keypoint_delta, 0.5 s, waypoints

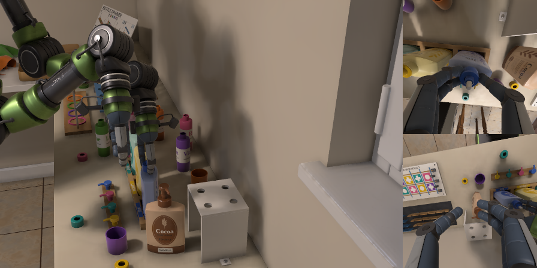R -171 511 908, 1 100 -1, -21 1 98, 26, tips 0 -22 146, 12 21 146, -12 21 147. L -138 650 1099, -1 100 3, 27 3 -96, 25, tips 0 22 145, 12 -20 147, -12 -20 147. Base. Camera 812, 0 45 89, 100 0 0

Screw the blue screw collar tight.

R500500500501500496499500505t500500500i500500500m500501500 L497501501471500520541501474t500490497i500509498m500509497 B500500500
